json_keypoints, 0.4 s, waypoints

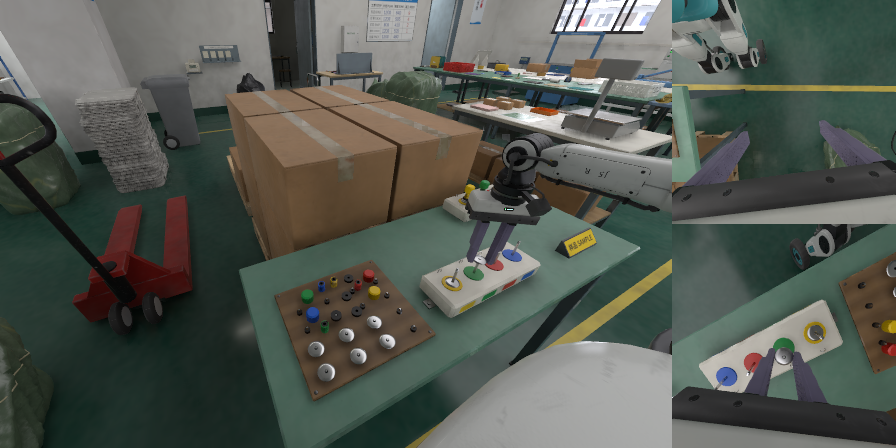R 317 -599 94, 0 0 -100, 70 71 0, 33. L 417 342 281, 0 0 -100, 0 100 0, 128. Base. Camera 141 -50 528, 66 -46 -59, -58 -82 0
{"right": {"points": [316.7, -599.0, 213.8, 298.2, -617.3, 93.8, 335.2, -579.9, 93.9]}, "left": {"points": [417.3, 341.6, 400.8, 417.3, 415.5, 280.7, 417.4, 267.5, 280.8]}, "base": [0.0, 0.0, 0.000]}

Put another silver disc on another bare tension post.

{"right": {"points": [316.6, -598.8, 187.0, 300.2, -615.0, 67.0, 333.1, -581.8, 67.1]}, "left": {"points": [417.2, 342.0, 400.5, 417.2, 415.9, 280.5, 417.2, 267.9, 280.6]}}
